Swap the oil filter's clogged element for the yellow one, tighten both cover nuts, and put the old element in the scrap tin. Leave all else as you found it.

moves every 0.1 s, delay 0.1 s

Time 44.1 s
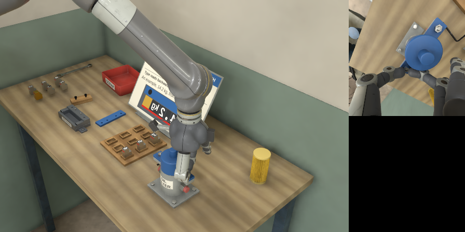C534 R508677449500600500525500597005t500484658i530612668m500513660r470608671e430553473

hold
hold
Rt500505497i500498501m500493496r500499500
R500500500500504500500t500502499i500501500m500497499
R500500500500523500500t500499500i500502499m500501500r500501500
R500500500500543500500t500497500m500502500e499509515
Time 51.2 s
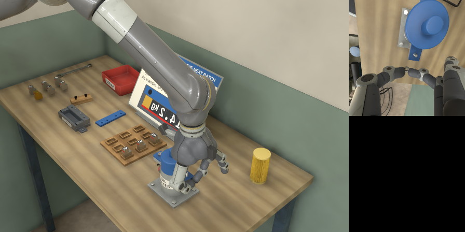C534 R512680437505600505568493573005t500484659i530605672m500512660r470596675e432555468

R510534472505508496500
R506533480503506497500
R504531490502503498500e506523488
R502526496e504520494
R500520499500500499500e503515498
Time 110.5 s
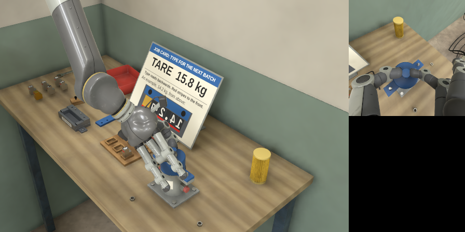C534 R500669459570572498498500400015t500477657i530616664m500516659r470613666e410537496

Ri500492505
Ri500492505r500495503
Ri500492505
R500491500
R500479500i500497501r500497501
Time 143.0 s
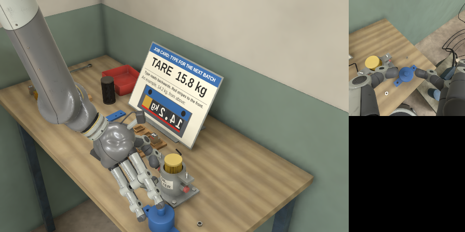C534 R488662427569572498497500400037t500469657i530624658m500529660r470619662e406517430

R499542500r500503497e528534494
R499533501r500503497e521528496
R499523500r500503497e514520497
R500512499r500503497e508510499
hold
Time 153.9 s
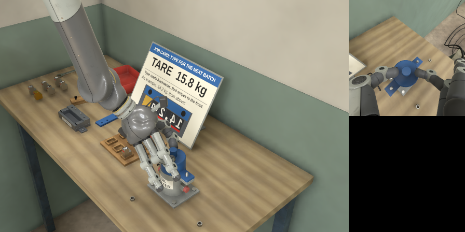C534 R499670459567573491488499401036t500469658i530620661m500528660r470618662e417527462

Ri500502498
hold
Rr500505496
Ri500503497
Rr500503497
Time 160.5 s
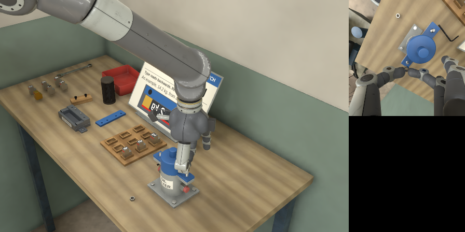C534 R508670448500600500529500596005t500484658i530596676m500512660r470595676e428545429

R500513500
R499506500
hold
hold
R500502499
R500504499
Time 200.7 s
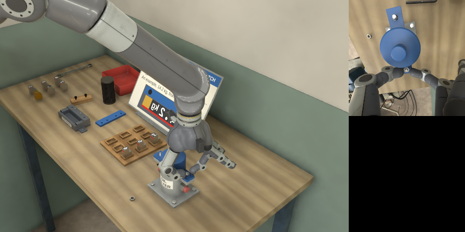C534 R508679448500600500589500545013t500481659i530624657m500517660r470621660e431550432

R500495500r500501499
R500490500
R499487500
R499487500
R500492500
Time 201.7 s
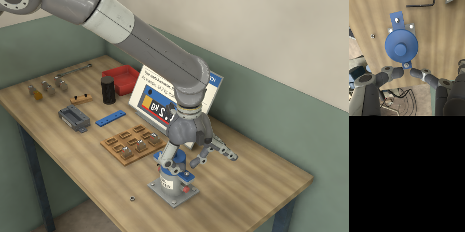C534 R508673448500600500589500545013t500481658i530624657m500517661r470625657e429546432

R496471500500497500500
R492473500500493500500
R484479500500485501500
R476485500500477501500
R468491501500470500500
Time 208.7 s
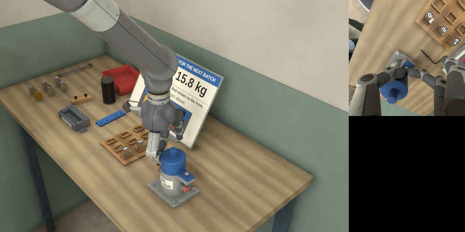C534 R489677470500600500529500596005t500484659i530595676m500512660r470595676e426540436

hold
R499492500
R499481500
R497476498500499500500
R494479494500496500500
R490487488500492500500
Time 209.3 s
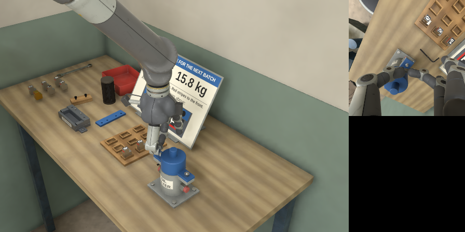C534 R489670470501600500529500596005t500484659i530595676m500512660r470595676e423535436

R485495483500489501500
R481504480500487501500
R479514477500485500500
R479526476500484500500e500506480
R479534477500485500500e505513481
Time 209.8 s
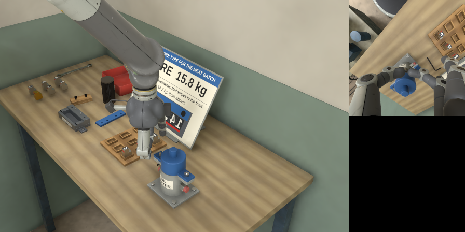C534 R480670460500600500507500600005t500484659i530595676m500512660r470595676e418530428

R481539480500487500500
R484541483500488500500
R489539488500492500500t500508495m500490496
R494536493500496500500
R498529497
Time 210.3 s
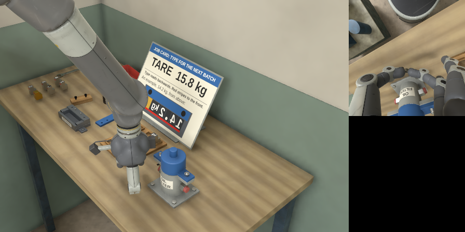C534 R470691450500600500483500599005t500484659i530595676m500513661r470595676e423540421

R499520500
R500511500
R499506500
R499506500
R498506501
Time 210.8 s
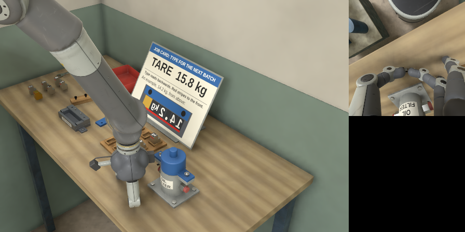C534 R470700449500600502481498598005t500484658i530597675m500513662r470596675e426547420

R497506501
R497507501
hold
hold
Rt500505497i500498501m500492496r500498501
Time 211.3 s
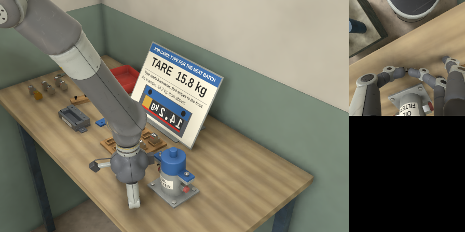C534 R470700449500600504482496598005t500485658i530597675m500513662r470597675e426547418

Rt500502499i500499500m500497499r500499500
Rt500499500i500500501m500501500r500499500
Rt500498500i500500501m500502500r500500501
Rt500496500i500499501m500504500r500500501
Rt500496500i500497501m500505500
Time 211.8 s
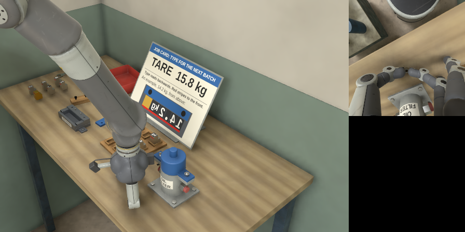C534 R470701449500600504482496598005t500484658i530599674m500513662r470597674e426547419

Rr500499500
Ri500498501
Ri500496502r500498501
Rr500496501
Ri500495502r500496502
Ri500494502r500496502
Ri500494503r500496502
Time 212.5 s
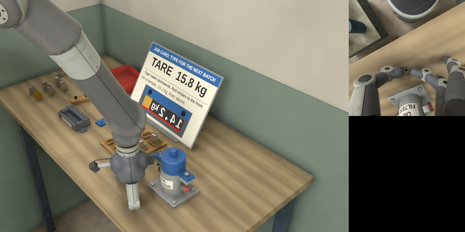C534 R470701449500600504482496598015t500480658i530600674m500518662r470599674e426547419

R498503500r500495502
R498497500i500494503
R498491500i500494503r500495503
R499488500i500495502
R501487500i500506497r500507497
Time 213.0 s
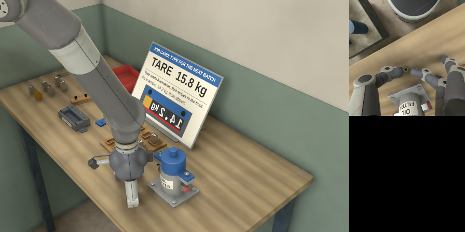C534 R469698449500600502482498598015t500480658i530594676m500518662r470594676e425545420

R500492500i500519490m500500499r500516491
Rt500501500i500520489m500499499r500521488
Ri500516490m500499499r500516490
Ri500514490r500514490
R500502500i500510492r500510492
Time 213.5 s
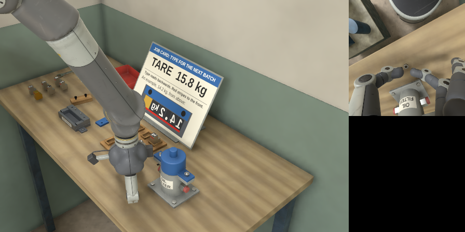C534 R469695449500600500481500598014t500481658i530615665m500518661r470615665e424542422

R501508500i500507494
R502513499r500503497
R502515499
R501513500r500502498
R500507500
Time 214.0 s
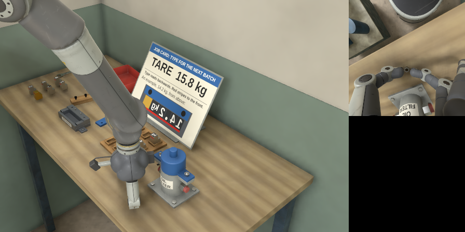C534 R470701449500600500482500598013t500481658i530624657m500518661r470622660e427546422

Rr500504496
hold
hold
Rt500505500m500494500r500503497
Rr500503497
Rm500494500
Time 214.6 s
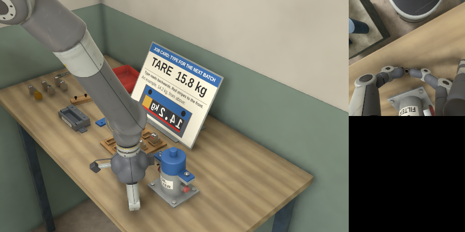C534 R470702449500600500482500598009t500483658i530624657m500515661r470622660e427547423

Rt500499500m500498499
Rt500501498i500498502m500495496r500502498
Rt500502498i500494505m500494496r500499500
R500499500t500503498i500493506r500498501
R500495500t500504498i500494505r500499501
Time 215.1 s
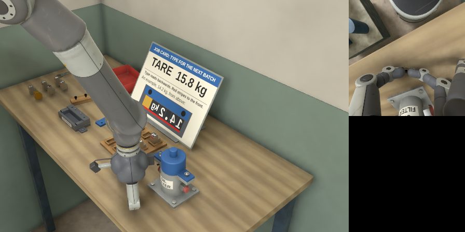C534 R470702449500600500482500598006t500483658i530621660m500512660r470618663e427547423

R500491500i500493505m500494498r500499500
R500489500t500505498i500493505m500493497r500499500
R500484501t500505497i500493505r500497502
R501477501t500506497i500492505m500491496r500492505
R503469504500502500500t500507496i500492505m500491495r500492505e488482496
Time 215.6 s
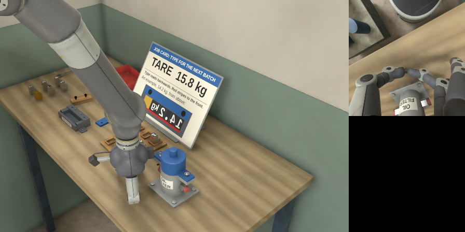C534 R470695449500600500482500598005t500484658i530611668m500512660r470613666e425543422

R508462509500506500500i500493504m500490495r500492505e487480499
R514458515500510501500i500493504r500492505
R518457520500513501500i500494503r500492505
R521461524500516500500
R523468527500517500500i500496502
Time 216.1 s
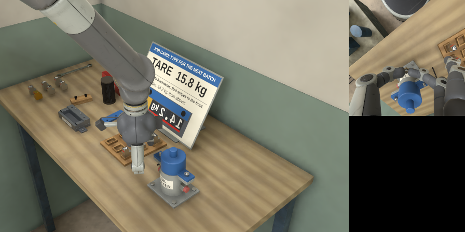C534 R477673456501600500499500600005t500484658i530600674m500512660r470600674e418532424

R523479528500517501500i500496502
R523491525500516501500
R518503519500513500500
R511513512500508499500
R505519506500504499500
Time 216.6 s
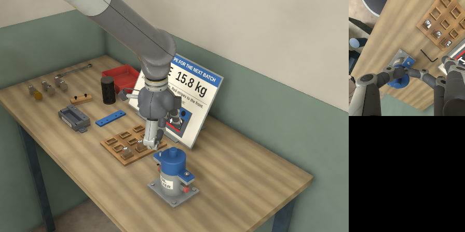C534 R488667469500600500528500596005t500484658i530596676m500512660r470598675e421532435

R501521502
R500516500
hold
R500501500
hold
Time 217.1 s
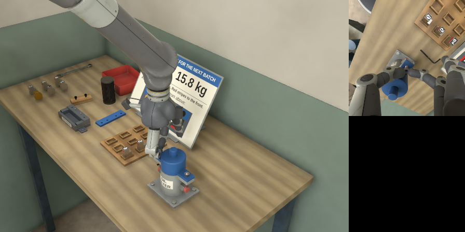C534 R489675470500600500530500595005t500484658i530596676m500512660r470598675e425538437

hold
R500501500
R500502500
R500503500
R500503500
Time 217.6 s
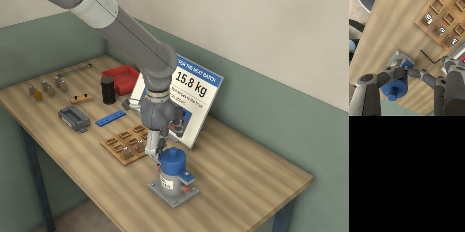C534 R489675470500600500530500595005t500484658i530596676m500512660r470598675e425538437

hold
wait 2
R500501500
hold
R500502500
R500502500
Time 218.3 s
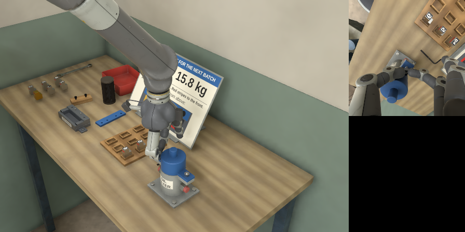C534 R489676470500600500530500595005t500484658i530596676m500512660r470598675e426539437

R500502500
R500502500
hold
hold
R500501500500522500500e500500503
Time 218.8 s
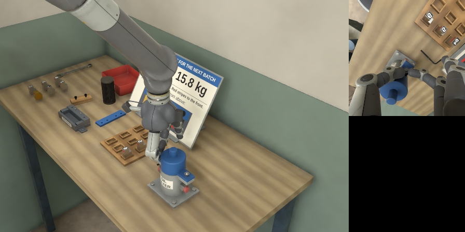C534 R489677470501600500530500595005t500484658i530596676m500512661r470598675e426539437

R500502500500544500500
R500502500500550500500
R500502500500551500500
R501502500500551500500
R501502500500548500500t500505497i500499500m500493496
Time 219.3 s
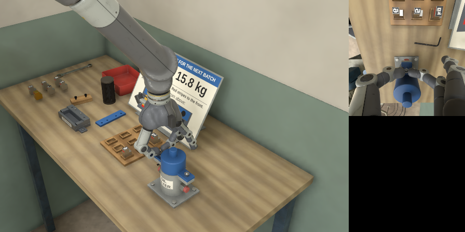C534 R489677470500600500586500552005t500484658i530596676m500513660r470598675e426537443

R500501500500530500500t500502499m500497499
R500501500500507500500t500499500i500501500m500501500
R500501500500479500500t500498500i500501500m500502500
R499501500500458500500t500496500m500504500e503504482
R499500500500450500500
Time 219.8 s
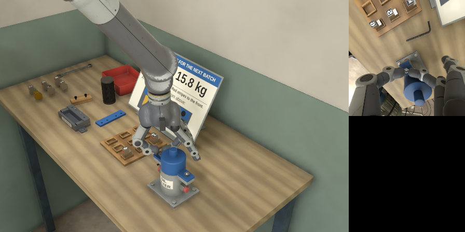C534 R489677470500600500597500522007t500483658i530596676m500513660r470598675e425537447

R499500499500449500500t500505500i500529481m500495500r500526482
R499500500500449500500m500495500
R499499500500457500500m500498500r500520485
R499500500500493500500t500501499m500498499
R500501500500532500500t500502498i500501499m500494497r500501499
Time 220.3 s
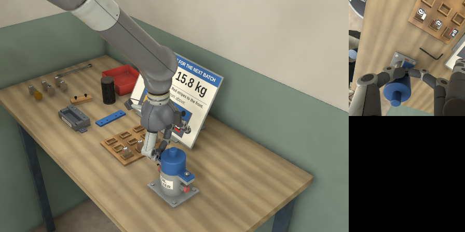C534 R489677470500600500546500589006t500484659i530621661m500513661r470621660e426539437

R501501501500549500500i500498502m500493496r500496503
R501500500500551501500t500503498i500496504r500494505e499497514
R501500500500551500500i500495504m500493496r500492506
R501500499500548500500m500494497r500495504
R500500499500529500500t500501499i500502499m500498499r500501499
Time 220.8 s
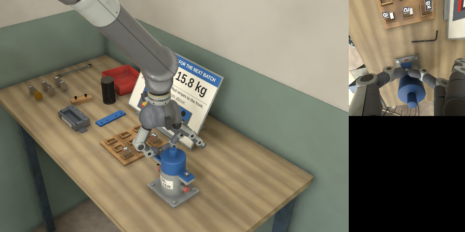C534 R489677470500600500594500533006t500484658i530618663m500513660r470618662e426537445

R500500500500506500500t500499500i500506495m500501500r500505496
R500500500500479500500t500498500m500502500
R499500500500458500500t500496500m500504500
R499500500500450500500t500497500m500504500e502505481
R499500500500449500500t500505500i500504496m500495500r500504496
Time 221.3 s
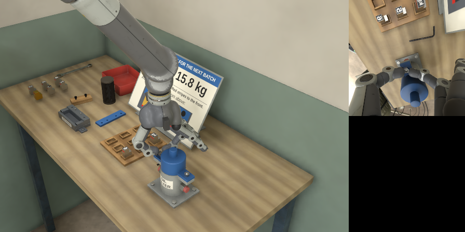C534 R489677470500600500592500540009t500482658i530621661m500515660r470621660e426537444

R499500499500449500500m500495500
R499500500500456500500m500495500
R500500500500494500500t500501499m500498499r500501499
R501501500500532500500t500502498i500498502m500495497r500499502
R501501501500549500500t500504496i500494505m500491495r500496504e499496513
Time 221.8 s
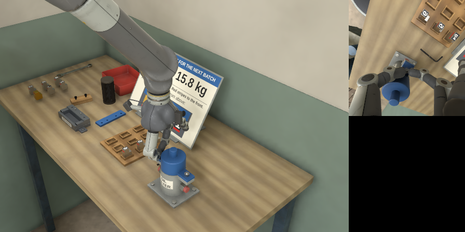C534 R489677470500600500544500590005t500485659i530624657m500513661r470624657e426539438

R501500500500552500500t500506496i500493506m500490494r500493506
R501500500500551500500i500492506r500492506
R501500500500547500500i500492506r500492506
R500500500500528500500i500492506m500490495r500492506
R500500500500509500500i500492505r500492505
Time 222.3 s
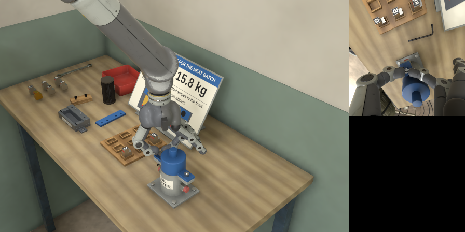C534 R489677470500600500597500524005t500484658i530616664m500513660r470617663e425537446

Ri500492505r500492505
Ri500492505r500492505
Rt500505497i500495503m500492496r500495503
Rt500502499i500501499m500497499r500501499
R500500500500497500500t500499500i500505497m500501500r500505497
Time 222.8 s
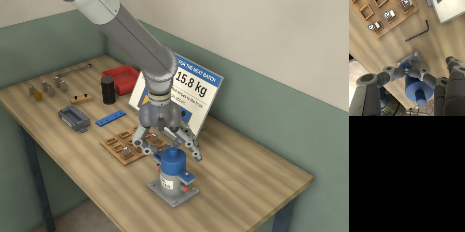C534 R489677470500600500600500508005t500484658i530603672m500513660r470604672e425537447

R500500500500479500500t500498500m500502500
R499501500500459500500t500496500m500504500
R499501500500450500500
R499500500500449499500t500506500i500517487m500495500r500516488e502505481
R499499500500449499500t500506500m500495500
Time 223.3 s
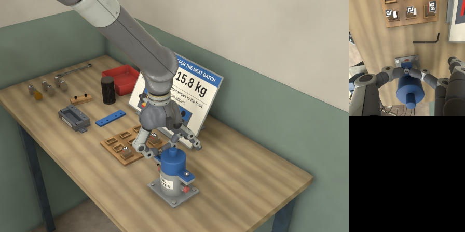C534 R489678470500600500582500557011t500481658i530608669m500516660r470609669e426538443

R499499499500456500500t500506500m500495500
R500501500500493500500t500501498i500504497m500497498
R501502500500532500500t500503497i500498502m500494496r500497502
R501501500500549501500i500493506m500492495r500493506
R501501500500552501500t500505497i500493506r500492506e499497515
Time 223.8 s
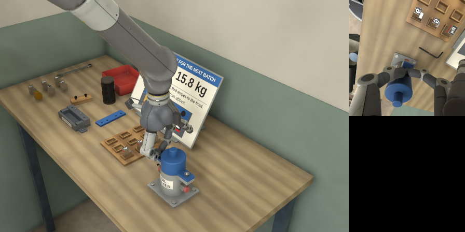C534 R489677470501600500558499581005t500484658i530624657m500513660r470623658e426539439

R501500500500552500500i500492506m500491496r500492506
R501500499499547500500t500504498i500495504m500493497r500495503
R501500499499529500500t500501499i500501499m500498499r500502499
R500500499500506499500t500499500i500505496m500501500r500505496
R500500499500479499500t500498500m500503500
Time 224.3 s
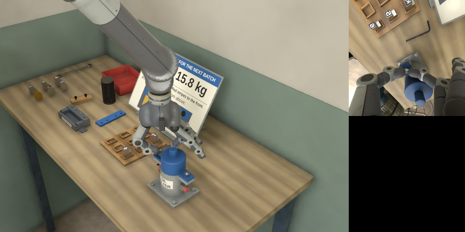C534 R489677470500600500600500509005t500484658i530615665m500513660r470615665e425537447

R499500500500458500500t500496500m500504500
R499501501500450500500t500497500r500502499e503506480
R499501500500449500500t500506500i500505496m500495500r500506495
R499500500500449500500t500506500m500495500
R499499500500456500500t500506500m500495500
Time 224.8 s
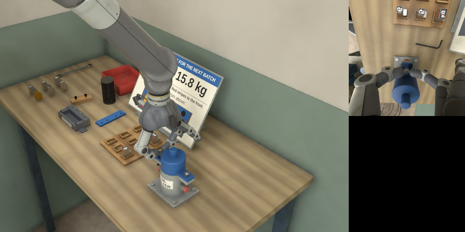C534 R489678470500600500576500565012t500481658i530620661m500516660r470620661e426539440

R500500500500493500500t500501498m500498498r500501499
R501501500500532500500t500502497i500497502m500495496r500497503
R501501501500549500500i500495504r500495504
R501500500500552500500t500504498i500494505m500493497r500493505e499497515
R501500500500551500500t500505498i500492506r500492506
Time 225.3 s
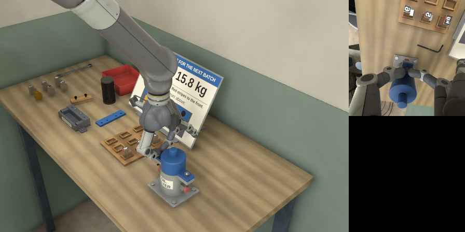C534 R489678470500600500574500568006t500484658i530621660m500513660r470622659e426538441

R501500500500547500500t500504498i500495504m500494497r500496503
R501500500500529500500t500501499i500501499m500498499r500501499
R500500500500507500500t500499500i500505496m500501500r500505496
R500500500500480500500t500498500m500503500
R499500500500458500500t500497500m500504500r500503498
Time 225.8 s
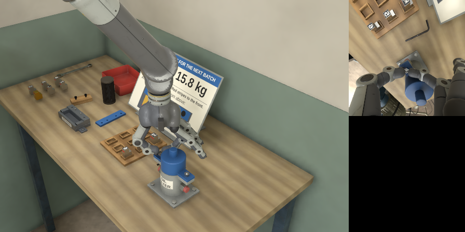C534 R489678470500600500600500509006t500484658i530618663m500513660r470617662e425537447

R499500500500450500500
R499500500500449500500t500505500i500505496m500495500r500505497
R499500500500449500500m500495500e502506481
R499500500500456500500t500506500m500495500
R500501500500493500500t500501499m500498499
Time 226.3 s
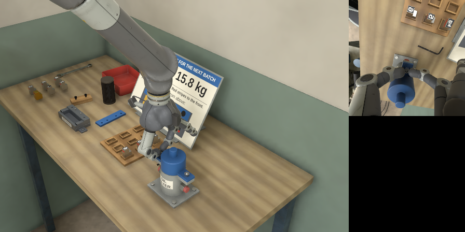C534 R489677470500600500553500585006t500484659i530624658m500514661r470624657e426539438

R501501500500532500500t500502497i500498502m500494496r500497503
R501501501500549500500t500504496i500493506m500491494r500493506
R501501500500552500500t500506496i500492507m500490494r500493506
R501500500500551500500i500492506r500492506e499497515
R501500499500547500500i500492506m500490495r500492506
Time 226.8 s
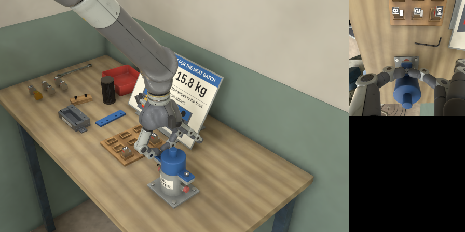C534 R489678470500600500586500551006t500484658i530619662m500513660r470619662e426538443

R501500499500529500500i500492506r500492506
Ri500492505r500492505
Ri500493505r500492505
Rr500493504
Rt500505497i500497502m500493496
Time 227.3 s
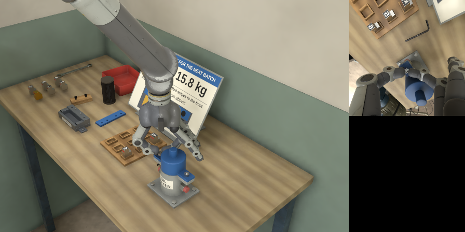C534 R489678470500600500600500508005t500484658i530607670m500513660r470607670e425537447

R500500500500500500500t500502499i500500499m500497499r500501499
R500500500500497500500t500499500i500502498m500501500r500504498
R500500500500478500500t500498500i500503498m500502500
R499501500500458500500t500496500m500504500
R499501500500451500500
